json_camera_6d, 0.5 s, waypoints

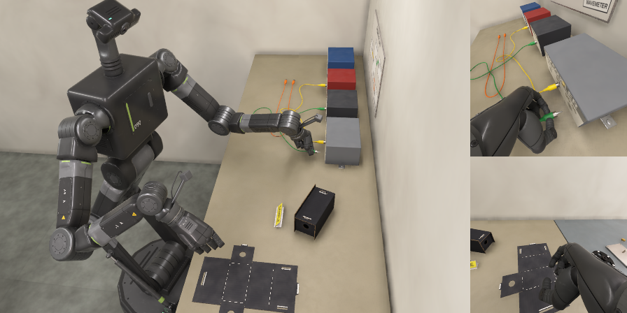R -61 235 1214, 36 50 79, 70 41 -58, 12, tips 17 28 106, 18 66 107, 6 44 74, -10 40 66, -22 39 60. L 309 -12 1721, 41 84 36, -17 46 -87, 2, tips 18 -34 106, 18 -56 108, 7 -45 63, -11 -43 56, -22 -42 51. Base. Camera 1112, -7 -78 -63
{"right": {"position": [-0.061, 0.235, 1.214], "rotation": [0.610, -0.766, 0.204, 0.704, 0.406, -0.583], "gripper": 0.012, "thumb": [0.017, 0.028, 0.106], "index": [0.018, 0.066, 0.107], "middle": [0.006, 0.044, 0.074], "ring": [-0.010, 0.040, 0.066], "little": [-0.022, 0.039, 0.060]}, "left": {"position": [0.309, -0.012, 1.721], "rotation": [0.896, -0.292, -0.334, -0.175, 0.460, -0.871], "gripper": 0.002, "thumb": [0.018, -0.034, 0.106], "index": [0.018, -0.056, 0.108], "middle": [0.007, -0.045, 0.063], "ring": [-0.011, -0.043, 0.056], "little": [-0.022, -0.042, 0.051]}, "base": [0.000, 0.000, 0.000]}

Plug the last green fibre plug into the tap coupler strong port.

{"right": {"position": [-0.061, 0.236, 1.214], "rotation": [0.610, -0.766, 0.205, 0.704, 0.404, -0.584], "gripper": 0.012, "thumb": [0.017, 0.028, 0.106], "index": [0.018, 0.066, 0.107], "middle": [0.006, 0.044, 0.074], "ring": [-0.010, 0.040, 0.066], "little": [-0.021, 0.039, 0.059]}, "left": {"position": [0.327, -0.015, 1.719], "rotation": [0.907, -0.289, -0.305, -0.149, 0.458, -0.876], "gripper": 0.000, "thumb": [0.019, -0.040, 0.103], "index": [0.019, -0.049, 0.104], "middle": [0.007, -0.045, 0.062], "ring": [-0.011, -0.043, 0.056], "little": [-0.022, -0.042, 0.051]}, "base": [0.000, 0.000, 0.000]}
